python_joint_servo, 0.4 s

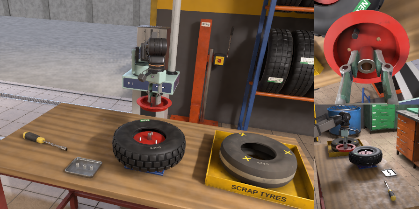R joints -19 104 105 105 0 -105 39, 661 215 196, -1 0 -100, -34 -94 0, 29. Torso joints 566. Base. Camera 1614 427 586, -90 -19 -39, -23 97 5
arm.servo_j([-0.338, 1.824, 0.105, 0.105, 0.000, -1.831, 0.688])
arm.gripper.move(0.029)
torso.move(0.566)
base.move(0.000, 0.000, 0.000)

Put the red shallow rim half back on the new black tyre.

arm.servo_j([-0.308, 1.786, 0.165, 0.165, 0.002, -1.784, 0.651])
arm.gripper.move(0.000)
